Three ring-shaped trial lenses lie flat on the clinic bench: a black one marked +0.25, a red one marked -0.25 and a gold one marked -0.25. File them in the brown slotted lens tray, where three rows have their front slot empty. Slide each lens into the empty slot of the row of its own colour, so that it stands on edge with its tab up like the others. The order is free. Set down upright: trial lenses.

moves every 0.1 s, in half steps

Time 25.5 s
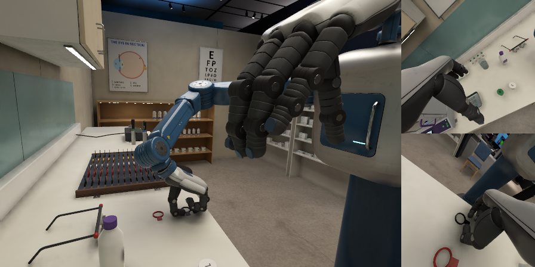C511 R492609418501600500594499534011t524543655i525590656m509562605r486557594l470555585e503505495 L530516315501600500594500535137t521516675i530351677m506351678r482350673l460353646e633489247

Rt500502500i500499501
Rt500505500i500495501
hold
R500502502t500504500i501495500
Ri501495500
Rt500502500i501495500
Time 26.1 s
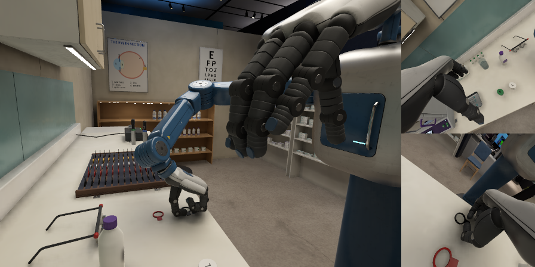C511 R492609418501600500594499534003t524549655i526584656m509562605r486557594l470555585e503505495 L530516315500600500594500535137t521516675i530351677m506351678r482350673l460353646e633489247

Rt500503500i500496501
Rt500503500i500496501
Rt500504500i500496501
Rt500501499i500499499r500500499
R500504504t500503498i500497498m500500496r500500496l500501497
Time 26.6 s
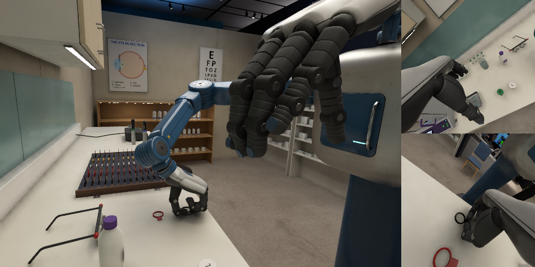C511 R492609418501600500594499534000t524550656i526580657m509562605r486557594l470555585e503505495 L531516315500600500594500535137t521516675i530351677m506351678r482350673l460353646e633489247

Rm500499495l501501496
Rt501504498i501496499m500500495r500500496
Rm500500495r500500496l501501496
hold
Rm500500496r500501496l500501497
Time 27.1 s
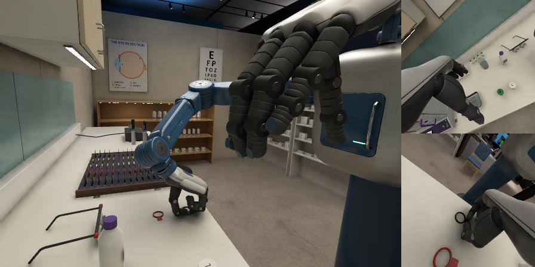C511 R492609418501600500594499534000t525550655i526580656m509562597r486557587l470557578e503505495 L531516315500600500594500535137t521516675i530351677m506351678r482350673l460353646e633489247

Rm500500496r500501496l500501497
R500498502
R500492502t499503499m500501497r499501497l500501498
R500484504498502500500m500501499r499502499
R501466506498504500500i500497498m500501500l501500500
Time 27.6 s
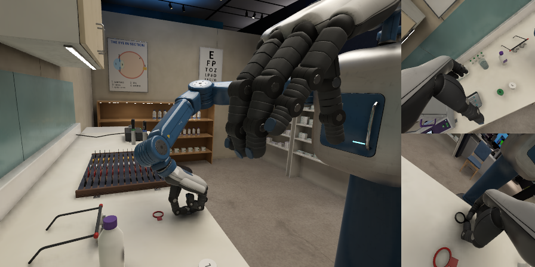C511 R492608418501600500594499533000t525551655i526580657m509562593r486559583l469559575e503504496 L530517315501600500594500535137t521516675i530351677m506351678r482350673l460353646e633489247

R499450508496508500500m500500502r500500501l501499501
R492442521490516497500r500500501l501499502
R486444540481522492500t500502499m500500502r500500501
R478452557471528493500r500500501
R475460565465530494500
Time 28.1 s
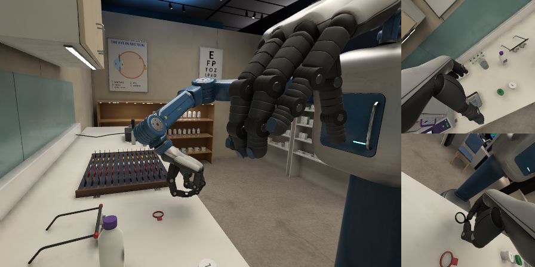C511 R490596423503599489598500520000t524551655i526580657m509562595r486559584l470558577e507500515 L531516315500600500594500535137t521516675i530351677m506351678r482350673l460353646e633489247

R475466569463532494500m500500501r500500501
R477468569461534496500l500500501
R477470567462534500500m500500501e564510614
R479472567462532504500e567508604
R481474564462532506500
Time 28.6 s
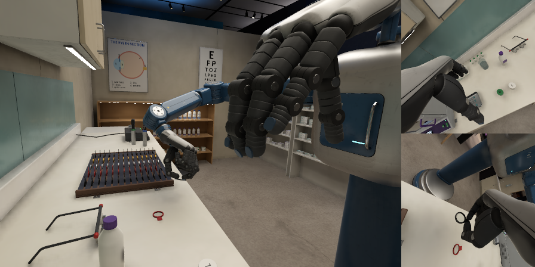C511 R483586439496590456599499490000t524550655i526580657m509562596r486559585l469558578e524502548 L530516316500600500594500535137t521516675i530351677m506351678r482350673l460353646e633489247

R483478564463534508500
R483480564465534512500
R484482562465534514500
R486484560465534516500
R486488560468534517500
